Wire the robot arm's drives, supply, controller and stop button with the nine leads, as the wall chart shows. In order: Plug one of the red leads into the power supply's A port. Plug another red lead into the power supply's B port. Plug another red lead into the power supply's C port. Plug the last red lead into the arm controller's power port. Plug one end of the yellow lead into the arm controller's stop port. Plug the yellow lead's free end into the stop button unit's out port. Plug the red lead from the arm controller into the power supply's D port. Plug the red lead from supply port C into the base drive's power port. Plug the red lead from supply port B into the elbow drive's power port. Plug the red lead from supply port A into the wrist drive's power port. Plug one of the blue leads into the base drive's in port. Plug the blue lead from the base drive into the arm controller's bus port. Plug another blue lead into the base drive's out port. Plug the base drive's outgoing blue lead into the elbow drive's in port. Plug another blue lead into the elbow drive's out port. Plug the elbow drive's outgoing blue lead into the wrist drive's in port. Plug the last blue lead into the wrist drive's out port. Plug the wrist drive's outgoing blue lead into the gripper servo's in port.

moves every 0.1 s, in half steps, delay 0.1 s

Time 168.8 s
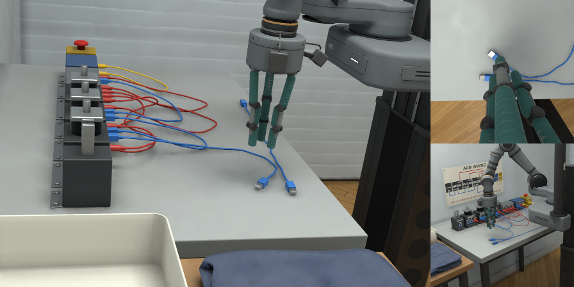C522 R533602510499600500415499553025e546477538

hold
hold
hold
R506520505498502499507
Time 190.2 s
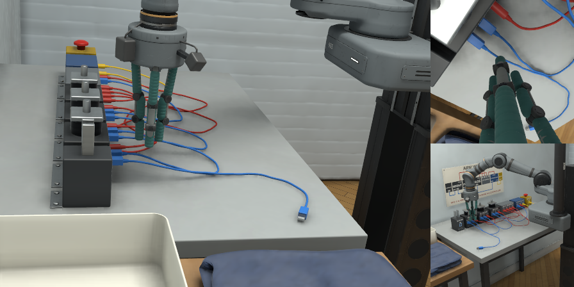C522 R483602501499600500486500599025e517505542

R604496497501450498500
R614500497501446498500
R618500498501444498500
R617500500501444498500e562476505
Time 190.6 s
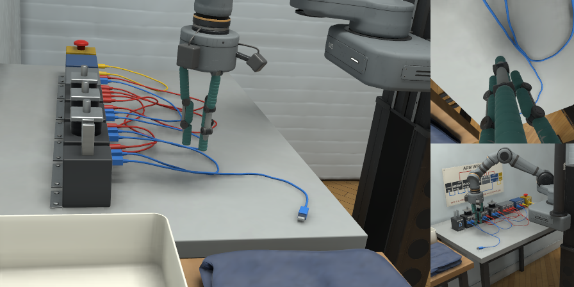C522 R503602500499600500454500589025e530496543

R616500497501444498500
R611500497500446497500
R601500497500450497500
R585500498501458498500
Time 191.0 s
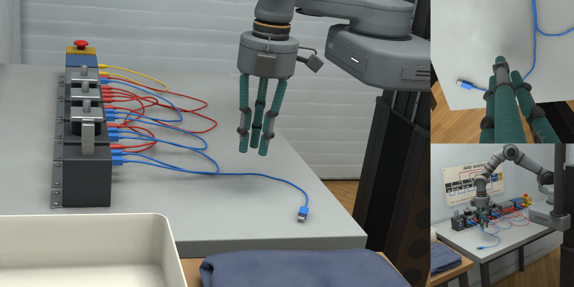C522 R531602500499600499418500557025e544490544

R567500499501468498500
R551500499501476498500
R528500499501486498500
hold
